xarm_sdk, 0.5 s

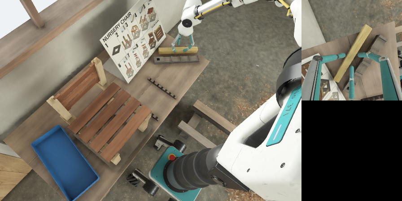R 441 -552 19, 0 0 -100, -68 74 0, 49, tips 0 -31 199, 27 16 199, -27 15 199. Base. Camera 176 205 966, 18 -36 -92, -79 -60 8
arm.set_servo_cartesian([441.0, -551.9, 18.8, 180.0, -0.1, -137.4])
arm.set_gripper_position(238)
arm.move_thumb(0.0, -30.9, 199.1)
arm.move_index(26.9, 15.6, 199.1)
arm.move_middle(-26.7, 15.3, 199.3)
base.move(0.0, 0.0, 0.0)

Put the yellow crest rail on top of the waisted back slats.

arm.set_servo_cartesian([442.5, -552.3, -5.9, 180.2, 0.1, -137.4])
arm.set_gripper_position(239)
arm.move_index(27.0, 15.6, 199.0)
arm.move_middle(-27.0, 15.0, 199.2)
